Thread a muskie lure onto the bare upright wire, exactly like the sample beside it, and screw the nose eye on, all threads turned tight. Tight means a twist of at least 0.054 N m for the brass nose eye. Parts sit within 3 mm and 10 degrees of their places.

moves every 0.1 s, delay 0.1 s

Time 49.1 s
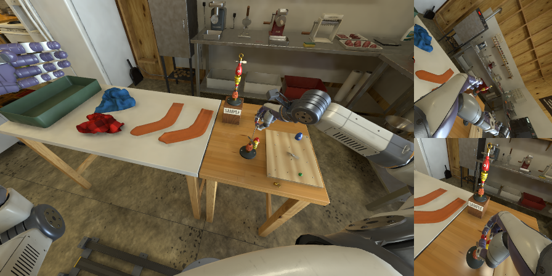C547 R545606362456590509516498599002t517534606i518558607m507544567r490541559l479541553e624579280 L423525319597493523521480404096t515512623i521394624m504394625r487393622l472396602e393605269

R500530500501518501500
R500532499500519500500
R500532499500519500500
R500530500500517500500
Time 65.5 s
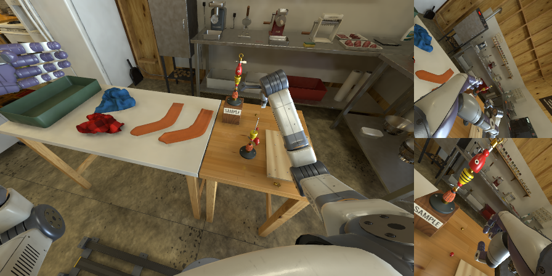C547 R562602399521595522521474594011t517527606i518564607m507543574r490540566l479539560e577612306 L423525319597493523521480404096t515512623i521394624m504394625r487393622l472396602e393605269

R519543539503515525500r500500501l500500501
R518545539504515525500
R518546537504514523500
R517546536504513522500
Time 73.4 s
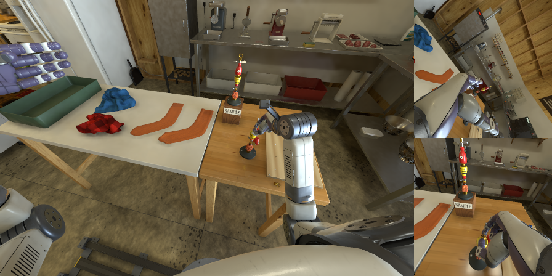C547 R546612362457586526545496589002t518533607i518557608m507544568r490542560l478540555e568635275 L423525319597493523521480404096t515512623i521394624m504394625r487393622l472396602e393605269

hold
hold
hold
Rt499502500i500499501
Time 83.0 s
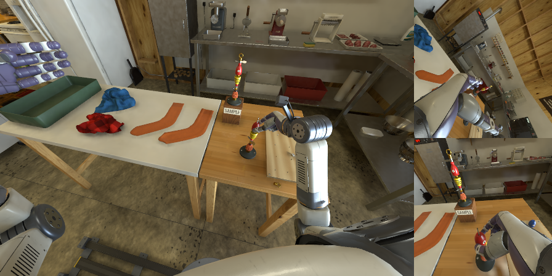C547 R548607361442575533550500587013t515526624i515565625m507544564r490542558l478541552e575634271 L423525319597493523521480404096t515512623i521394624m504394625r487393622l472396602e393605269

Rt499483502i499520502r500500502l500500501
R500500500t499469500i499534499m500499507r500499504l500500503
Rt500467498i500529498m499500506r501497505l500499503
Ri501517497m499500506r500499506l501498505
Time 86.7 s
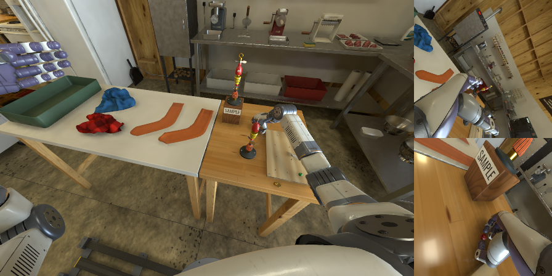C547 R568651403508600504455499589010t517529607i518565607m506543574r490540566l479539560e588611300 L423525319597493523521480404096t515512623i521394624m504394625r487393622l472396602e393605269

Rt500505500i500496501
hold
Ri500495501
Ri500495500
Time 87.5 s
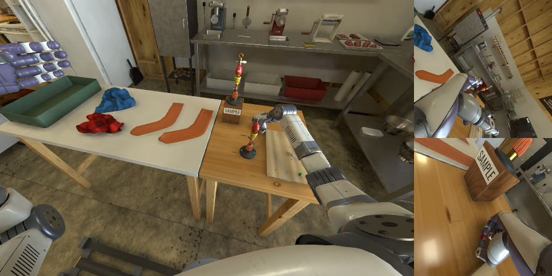C547 R568651403508600505455499589003t517533607i518559608m506543574r490540566l479539560e588611300 L423525319597493523521480404096t515512623i521394624m504394625r487393622l472396602e393605269

Rt501503499i501498500m500500497r500500497
Ri500498500m500500497r500500497l501500497
Rm500500497r500500497
Ri500497499m500500497l500501498
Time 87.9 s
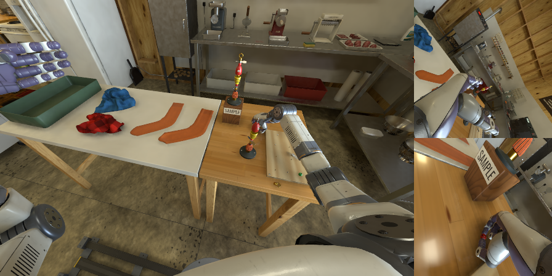C547 R568651403508600505455499589003t518533606i519559607m506543571r490540562l479539556e588611300 L423525319597493523521480404096t515512623i521394624m504394625r487393622l472396602e393605269

Rt500503499m500500497r500501498
R500499500m500501498l500501499
R500490499r500501499
R500479498500501501500r500501499
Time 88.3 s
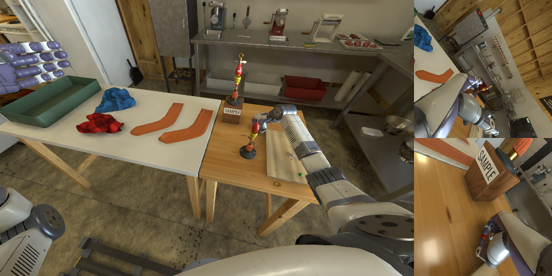C547 R568651403508600504455500589002t518534606i518559607m506544567r490541560l479540554e588611300 L423525319597493523521480404096t515512623i521394624m504394625r487393622l472396602e393605269

R499467491501506507500
R498461482501511513500
R497457474501516519500
R496455470502518523500e510514473
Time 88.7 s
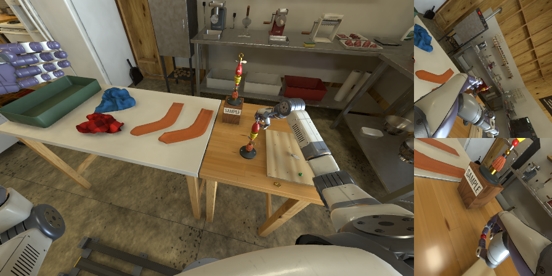C547 R567639399499600505462495593002t518534606i518559607m506544567r490541559l479540554e592611297 L423525319597493523521480404096t515512623i521394624m504394625r487393622l472396602e393605269

R494455469502519525500e504517472
R493456469501520527500e498519474
R492458470500520528500e492519476
R492461470500519529500e486521478
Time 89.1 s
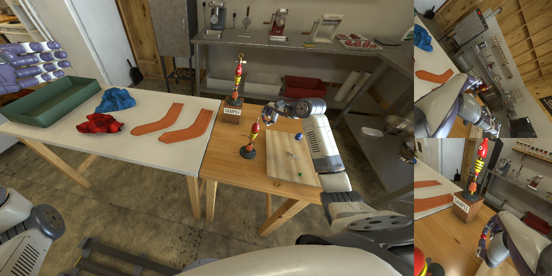C547 R563618386464592514497484599002t518534606i518559607m506544567r490541559l479540554e594618286 L423525319597493523521480404096t515512623i521394624m504394625r487393622l472396602e393605269

R491464472500518530500
R490467474499518531500
R488470476499517532500
R487474477499516532500
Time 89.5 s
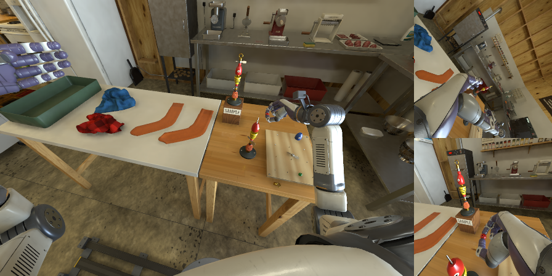C547 R558603375435570528529489595002t518534606i518559607m506544567r490541559l479540554e587627277 L423525319597493523521480404096t515512623i521394624m504394625r487393622l472396602e393605269

R486478479499514532500
R485482481499513532500
R483488484499511529500
R482495487499508523500e475511479
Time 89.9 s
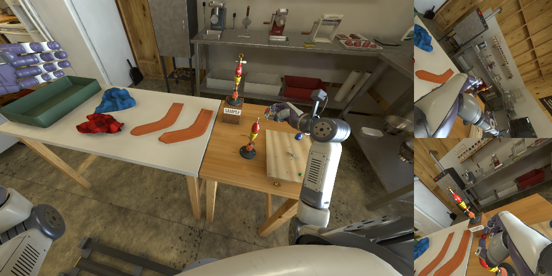C547 R552593367417537543548507587002t518534606i518559607m506544567r490541559l479540554e571635271 L423525319597493523521480404096t515512623i521394624m504394625r487393622l472396602e393605269

R482503490499504513500e497506476
R483508492e508503477
R489507495e506501486
hold
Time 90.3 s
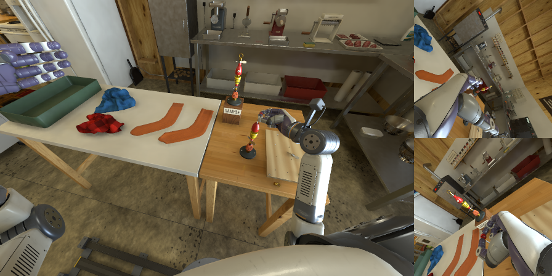C547 R544594363415523547551516584002t518534606i518559607m506544567r490541559l479540554e566639262 L423525319597493523521480404096t515512623i521394624m504394625r487393622l472396602e393605269

hold
hold
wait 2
R500501501
R500503501
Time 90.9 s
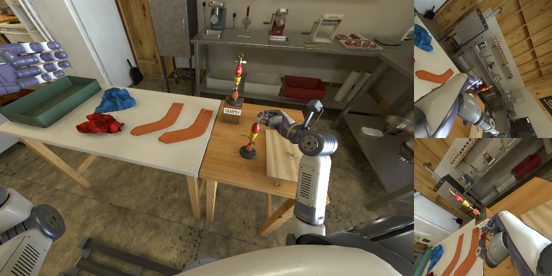C547 R544594363415523547551516584002t518534606i518559607m506544567r490541559l479540554e566639260 L423525319597493523521480404096t515512623i521394624m504394625r487393622l472396602e393605269

R500504500e506499495
R500505500e511499492
R500505500e513498492
R500506500e509499493
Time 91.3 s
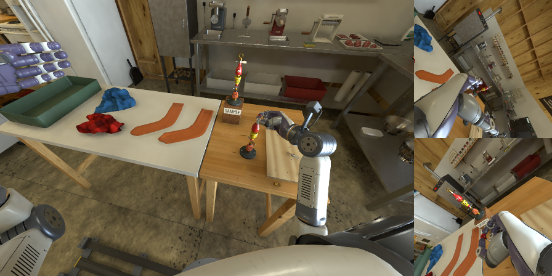C547 R544596363415524547551516584002t518534606i518559607m506544567r490541559l479540554e569638259 L423525319597493523521480404096t515512623i521394624m504394625r487393622l472396602e393605269

R500506500
hold
R500502500
hold
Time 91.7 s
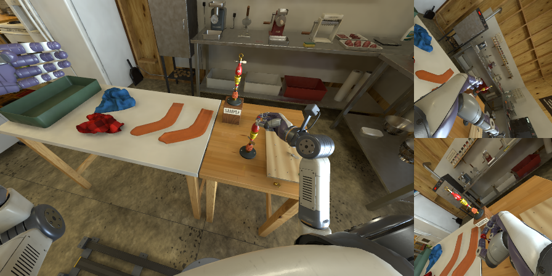C547 R544598363415524547551516585002t518534606i518559607m506544567r490541559l479540554e571638257 L423525319597493523521480404096t515512623i521394624m504394625r487393622l472396602e393605269

hold
hold
R500508500
R500515500t500502499
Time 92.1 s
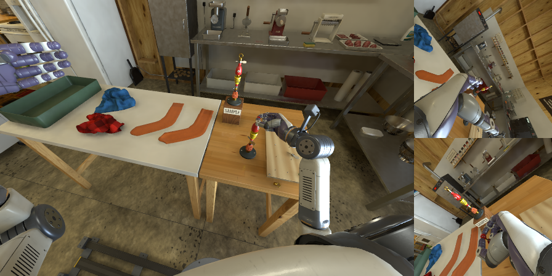C547 R544598363415524547551516584002t518534606i518559607m506544567r490541559l479540554e571638257 L423525319597493523521480404096t515512623i521394624m504394625r487393622l472396602e393605269

R500513500t500501500i500499500
R500505500t500499500i500501500
Rt500496502i500503500
Rt500495501i500504500
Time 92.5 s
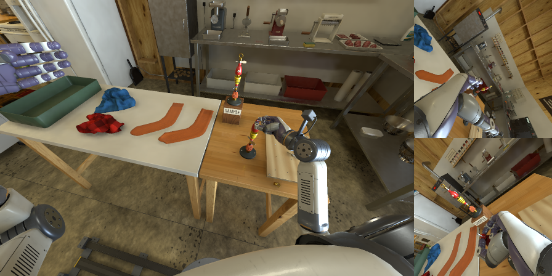C547 R544602363415523547551516585003t518534606i518559608m506544567r490541559l479540554e570639254 L423525319597493523521480404096t515512623i521394624m504394625r487393622l472396602e393605269

Rt500496500
Rt500499499i499503500m500499503r500500502l500500502
Rm500499505r500499505l500500503
Rm500500506
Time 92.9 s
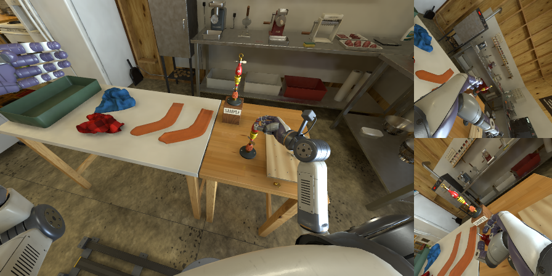C547 R544602363415524547551516585010t518529607i518563608m506544567r490541560l479540554e570639253 L423525319597493523521480404096t515512623i521394624m504394625r487393622l472396602e393605269

Rr500499504
Rl500500502
Rm500500501
Rm500500501
Rr500500501l501499502
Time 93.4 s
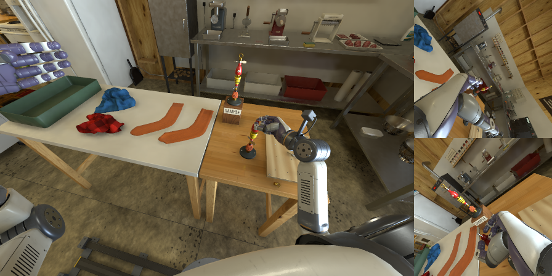C547 R544602363415524547551516584010t518529606i518565608m506544573r490540565l478540558e570639254 L423525319597493523521480404096t515512623i521394624m504394625r487393622l472396602e393605269

R507499496
R521497488l500499501
R533501484497502497500
R539510486492505491500
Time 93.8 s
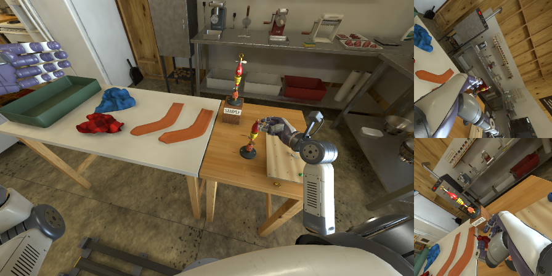C547 R550602360415524547551516584010t518529606i517565608m506544574r491540566l479539560e572638251 L423525319597493523521480404096t515512623i521394624m504394625r487393622l472396602e393605268

R541520490488508484500
R542528494484511479500
R541531495483512478500
R541532496482513478500
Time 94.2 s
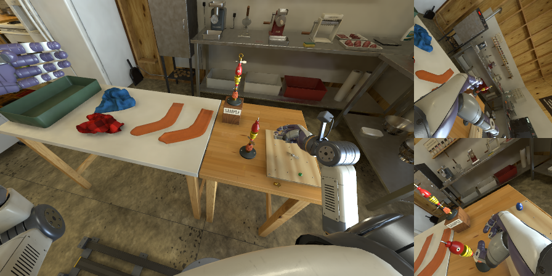C547 R567611356430551550565517574010t518529606i517565608m506544574r491540566l478539560e583634247 L423525319597493523521480404096t515512623i521394624m504394625r487393622l472396602e393605269

R542533496482513477500
R542533496482513477500
R541534496482512477500
R540534497482512477500
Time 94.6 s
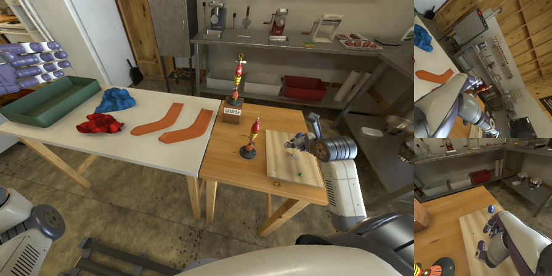C547 R585626354459581543582510557010t518529606i517565608m506544574r491540566l478539560e591630248 L423525319597493523521480404096t515512623i521394624m504394625r487393622l472396602e393605269

R533533498485510481500
R519532501491506488500e506496503
R507526502496503494500e501499499
R501513501498501498500
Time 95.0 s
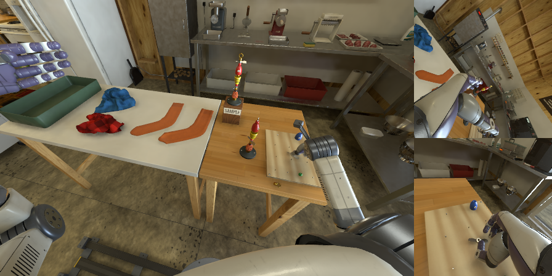C547 R597640353483594531589501546010t518529606i517565608m506544574r491540566l478539560e596627250 L423525319597493523521480404096t515512623i521394624m504394625r487393622l472396602e393605269

R500503500
R500500500
hold
R500501500
R499508502
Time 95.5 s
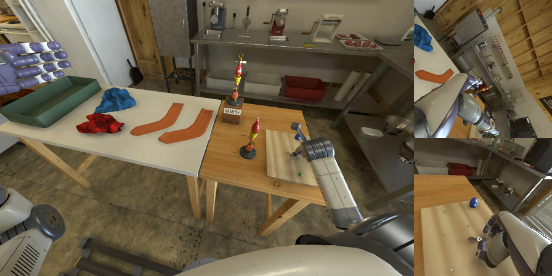C547 R597642353484594530589500545010t518529606i517565608m506544574r491540566l478539560e596627250 L423525319597493523521480404096t515512623i521394624m504394625r487393622l472396602e393605269

R498515504
R498516504
R498513503
hold
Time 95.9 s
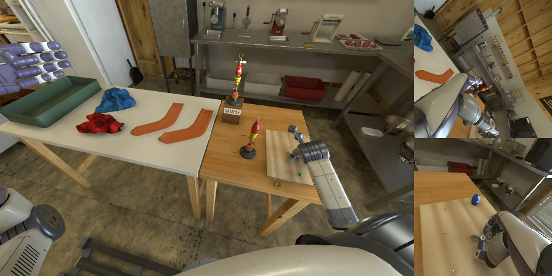C547 R597646354484594530589500546010t518529606i517565608m506544574r491540566l478539560e595628250 L423525319597493523521480404096t515512623i521394624m504394625r487393622l472396602e393605269

hold
R500501500
Rt500505500i501495500
hold
Ri501495500
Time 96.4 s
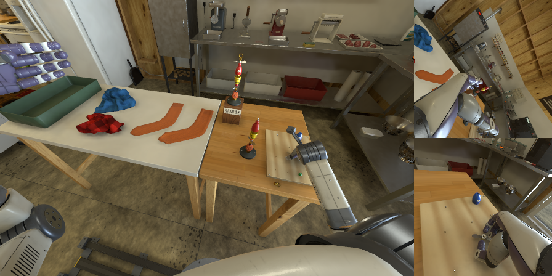C547 R597648355484594530589500546008t518530606i518564608m506544574r491540566l478539560e594629250 L423525319597493523521480404096t515512623i521394624m504394625r487393622l472396602e393605269

Ri500495500
Ri500495500
Rt500498500i499500500
Rt500500499i500499499m500500499r500501499l500500499
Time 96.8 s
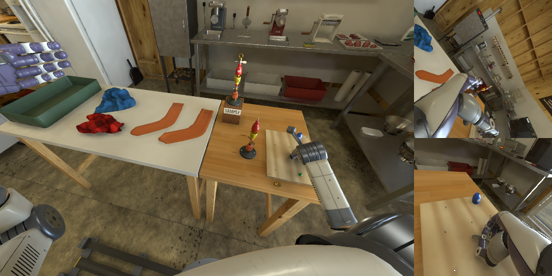C547 R597648355484594530589500546002t518534606i518558608m506544574r491540566l478539560e594629250 L423525319597493523521480404096t515512623i521394624m504394625r487393622l472396602e393605269

Rt500501499m500500497r500500497l501500497
Rt500503499i501497499
Rm500500497r500500497l501500497
Rm500500497r500500497
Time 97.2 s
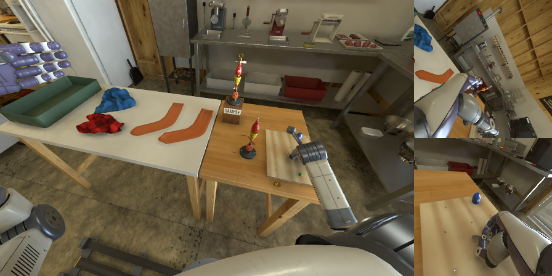C547 R597648355484594530589500546002t518534606i519557607m506544571r491540564l479539557e594629250 L423525319597493523521480404096t515512623i521394624m504394625r487393622l472396602e393605269

Ri500498500m500500497l500501498
Rr499501498
R500499500
R500491500
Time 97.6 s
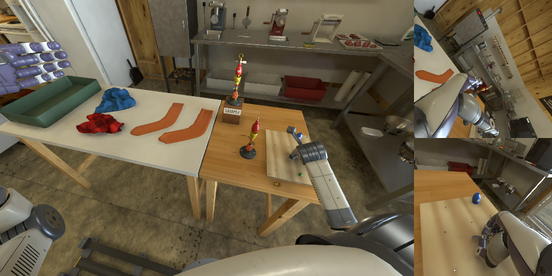C547 R597648355484594530589500546001t518534606i519557608m506544568r490540561l479540555e594629250 L423525319597493523521480404096t515512623i521394624m504394625r487393622l472396602e393605269

R498481501501498500500
R491471503501490501500
R482468504500480503500e520486507
R475465505499472503500
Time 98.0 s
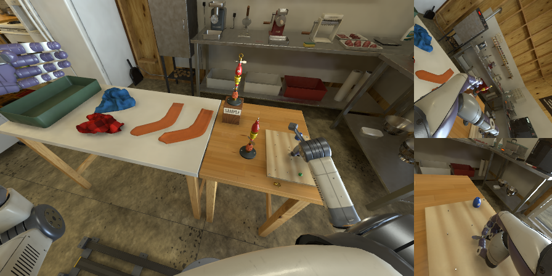C547 R595642355482594530587500550001t518534606i519557608m506544568r490541560l479540555e596627251 L423525319597493523521480404096t515512623i521394624m504394625r487393622l472396602e393605269

R470464506500467503500
R467462507501466502500
R466461507501466501500
R465460507501466501500i500497498
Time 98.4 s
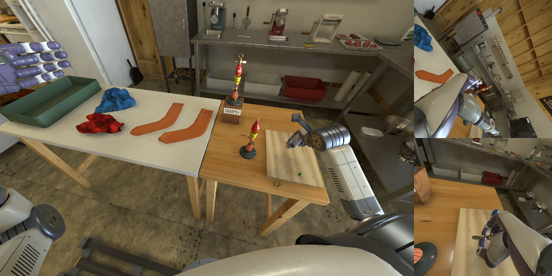C547 R583627357469593519558503581001t518534606i519557608m506544568r490541560l479540555e605620256 L423525319597493523521480404096t515512623i521394624m504394625r487393622l472396602e393605269

R464460507502466501500t500502500i500496498
R464460507502467500500i501496498m500500499r500501499l500500499
R464460507502468500500t500503499
R464459507503470501500
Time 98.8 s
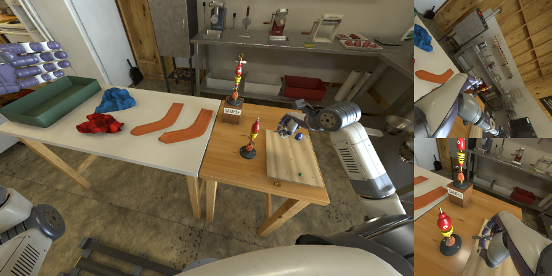C547 R568611359463593504515501599001t518534606i518557608m506544567r490541560l479540555e612610269 L423525319597493523521480404096t515512623i521394624m504394625r487393622l472396602e393605269

R464461507503472501500
R466468506503477501500
R470478505502482501500
R475493502501490501500
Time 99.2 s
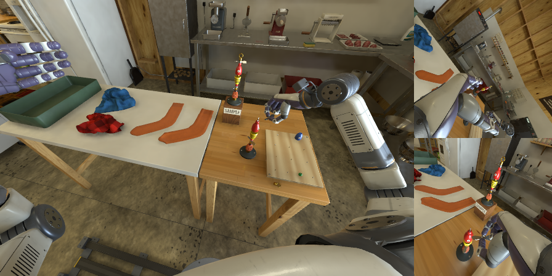C547 R554596361464593494476497597001t518534606i519557608m506544567r490542560l478540554e613599284 L423525319597493523521480404096t515512623i521394624m504394625r487393622l472396602e393605269

R480504501501496501500
R487507500t500502500i500497499
Rm500500501
Rr500500501l501500501
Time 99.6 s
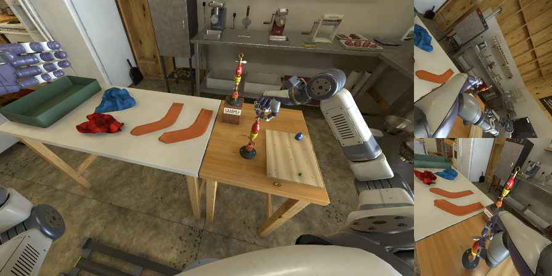C547 R546595362464593491467496594001t518534606i519557608m506544567r490542560l478540554e610599288 L423525319597493523521480404096t515512623i521394624m504394625r487393622l472396602e393605269

Rt501503498
hold
hold
R501501500
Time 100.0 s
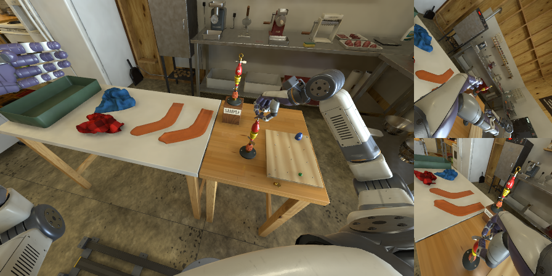C547 R545595362464593491467496594001t518534606i518557608m507544568r490542560l479540555e610600288 L423525319597493523521480404096t515512623i521394624m504394625r487393622l472396602e393605269

R501502500
R501504500
R500505500
R500505500
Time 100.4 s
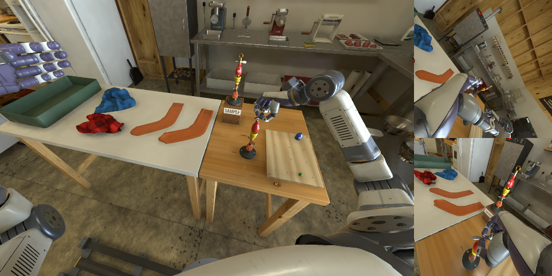C547 R546596362464593491467496594001t518534606i518557608m507544568r490542561l479540555e610600288 L423525319597493523521480404096t515512623i521394624m504394625r487393622l472396602e393605269

R500505500
R500505500
R500504500
hold
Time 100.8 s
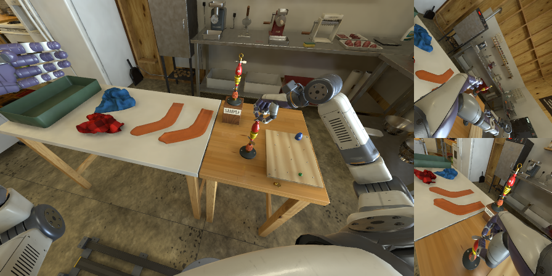C547 R546598362464593491467496594001t518534606i518557608m507544568r490542561l479540555e610601287 L423525319597493523521480404096t515512623i521394624m504394625r487393622l472396602e393605269

hold
hold
R500503500
R500506500t500502500i501497498
R500505500
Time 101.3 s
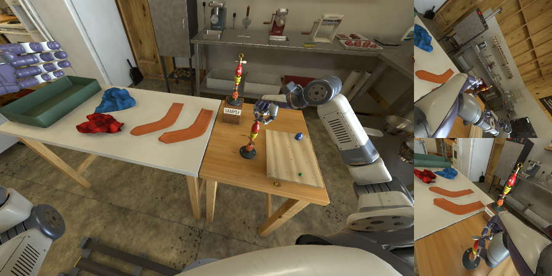C547 R546599362464593491467496594001t518534606i518557608m507544568r490542561l479540555e610601286 L423525319597493523521480404096t515512623i521394624m504394625r487393622l472396602e393605269

hold
hold
R500500500
Rt500499503i498502505m500500501
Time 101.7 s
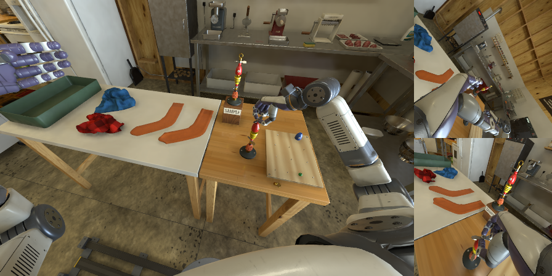C547 R546600362464593491467496594001t518534607i519556608m506544568r490542561l479540555e610602286 L423525319597493523521480404096t515512623i521394624m504394625r487393622l472396602e393605269

Rt500487513i496518515m500500502r500499501
Rt499470518i496537517m500499503r500500502l500500502
Rt499462512i496539509m500499504r500500503
Rt498470503i501529500m500500505r500501503l500500503
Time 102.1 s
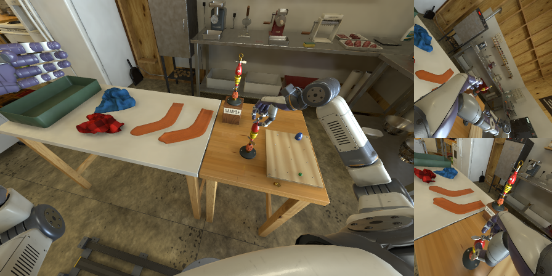C547 R546600362464593491467496594026t518519621i515577624m506543570r490541561l479540555e610602286 L423525319597493523521480404096t515512623i521394624m504394625r487393622l472396602e393605269

Rt498484498r500500502
Rt498493498r500500502
Rr500499501l500499501
Ri500502499r500499501
